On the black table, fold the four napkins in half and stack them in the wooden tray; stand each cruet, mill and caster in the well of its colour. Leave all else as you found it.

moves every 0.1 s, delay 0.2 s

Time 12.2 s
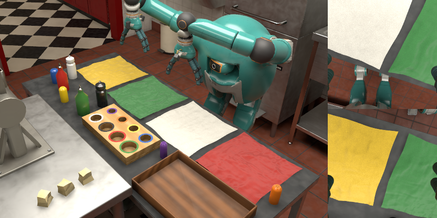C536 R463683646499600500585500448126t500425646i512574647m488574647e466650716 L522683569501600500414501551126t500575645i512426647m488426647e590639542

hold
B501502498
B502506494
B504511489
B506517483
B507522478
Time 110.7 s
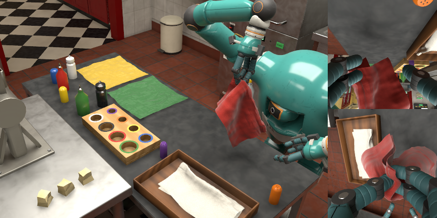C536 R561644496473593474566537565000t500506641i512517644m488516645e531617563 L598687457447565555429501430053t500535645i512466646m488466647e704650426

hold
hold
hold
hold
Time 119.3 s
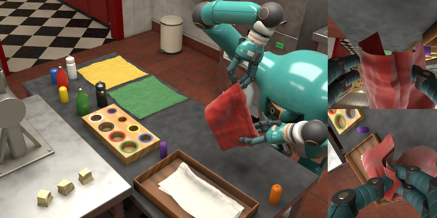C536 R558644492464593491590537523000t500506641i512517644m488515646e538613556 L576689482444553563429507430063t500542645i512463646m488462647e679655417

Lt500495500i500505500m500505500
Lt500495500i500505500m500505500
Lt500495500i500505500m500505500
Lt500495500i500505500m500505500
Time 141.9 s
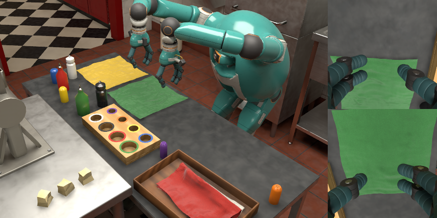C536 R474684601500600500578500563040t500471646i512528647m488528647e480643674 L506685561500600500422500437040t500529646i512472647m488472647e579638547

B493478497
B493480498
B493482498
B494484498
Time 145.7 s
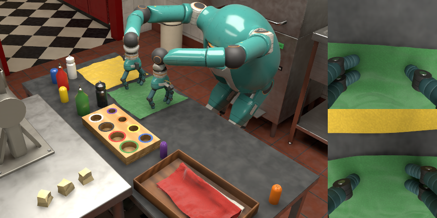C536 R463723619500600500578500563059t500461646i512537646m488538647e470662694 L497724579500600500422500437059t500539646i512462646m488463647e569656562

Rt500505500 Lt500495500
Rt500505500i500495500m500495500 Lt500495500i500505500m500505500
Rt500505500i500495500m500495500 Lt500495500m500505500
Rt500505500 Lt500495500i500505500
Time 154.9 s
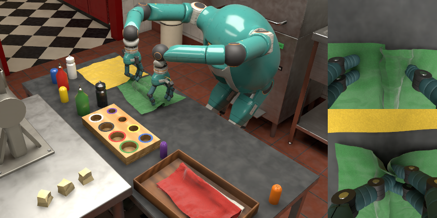C536 R463715619500600500578500563000t500508639i512517646m488514645e471659694 L498722582500600500419500441060t500539646i512463646m488462647e570654562

L500504500
L500502500
hold
hold
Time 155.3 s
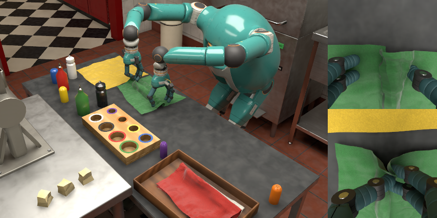C536 R463715619500600500578500563000t500508639i512517646m488514645e471659694 L498724582500600500419500441060t500539646i512463646m488462647e569655562

hold
L500501500t500496500i500504500m500504500
Lt500495500i500505500m500505500
Lt500495500
Lt500495500i500505500m500505500
Lt500495500i500505500m500505500
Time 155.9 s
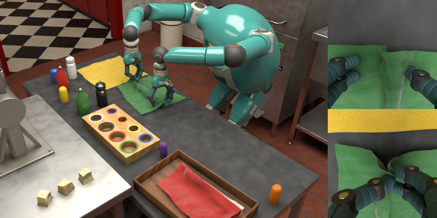C536 R463715619500600500578500563000t500508639i512517646m488514645e471659694 L498724582500600500419500441054t500535646i512465647m488464647e569655562

Lt500495500i500505500m500505500
Lt500495500i500505500m500505500
Lt500495500i500505500m500506500
Lt500495500i500505500
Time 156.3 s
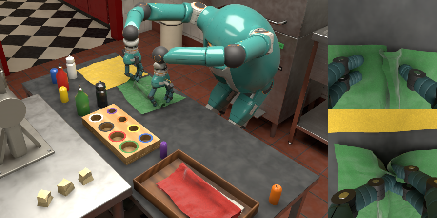C536 R463715619500600500578500563000t500508639i512517646m488514645e471659694 L498724582500600500419501441045t500530646i512468647m488467647e569655562

Lt500495500i500505500m500506500
Lt500495500i500505500m500506500
Lt500495500i500505500
Lt500495500i500505500m500507499
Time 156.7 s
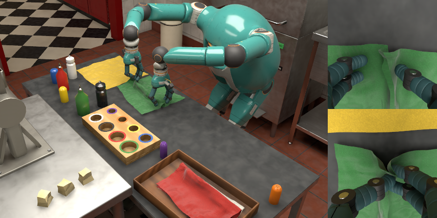C536 R463715619500600500578500563000t500508639i512517646m488514645e471659694 L498724582500600500419501441036t500524646i512473647m488470647e569655562

Lt500495500i500505500m500507499
Lt500495500i500505500m500507499
Lt500494500i500505500m500506500
Lt500494500i500505500m500505500
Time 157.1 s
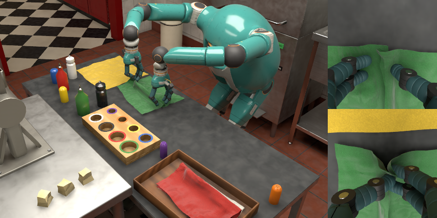C536 R463715619500600500578500563000t500508639i512517646m488514645e471659694 L498724582500600500419500441026t500519646i512478647m488474647e569655562

Lt500494500i500505500m500505500
Lt500493500i500505500m500506500
Lt500493499i500505500m500506500
Lt500493499i500505500m500506500
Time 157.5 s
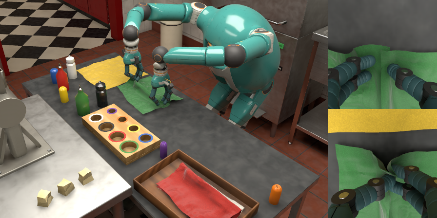C536 R463715619500600500578500563000t500508639i512517646m488514645e471659694 L498724582500600500419500441016t500514646i512484647m488479647e569655562

Lt500493499i500506500m500507499
Lt500494500i500506500
Lt500494500i500506500m500507500
Li500507500
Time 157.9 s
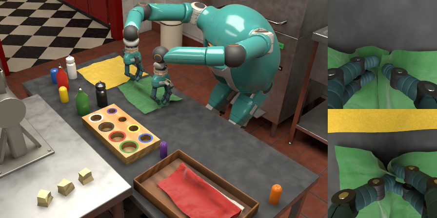C536 R463715619500600500578500563000t500508639i512517646m488514645e471659694 L498724582500600500419500441004t500507646i512488647m488483647e569655562

Lt500498499i500503499m500506500
Lm500507499
Lm500507499
Lm500507499
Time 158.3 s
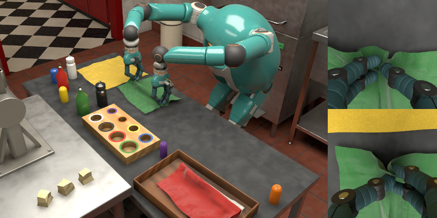C536 R463715619500600500578500563000t500508639i512517646m488514645e471659694 L498724582500600500419500441000t500506647i512490648m488488648e569655562

Lm500507499
Lm500508499
Lt500496498i500504499m500505498
Lt500492497i500506498m500507497
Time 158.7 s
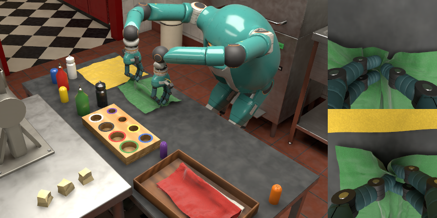C536 R463715619500600500578500563000t500508639i512517646m488514645e471659694 L498724582500600500419500441000t500506646i512490647m488491648e569655562

Lt500489496i500508497m500509496
Lt500490495
hold
hold
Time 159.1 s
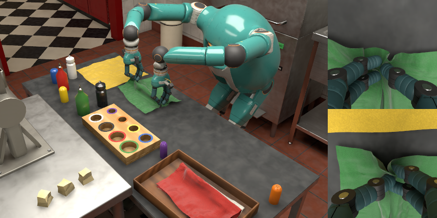C536 R463715619500600500578500563000t500508639i512517646m488514645e471659694 L498724582500600500419500441000t500505646i512491647m488492648e569655562

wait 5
R500499500 L500500500
R500497500 L500497500500499500500
R500495500 L500493499
R500494500 L501489499500498500500t500491496
R500493500 L500487499500498500500
R499493500 L500488499500498500500
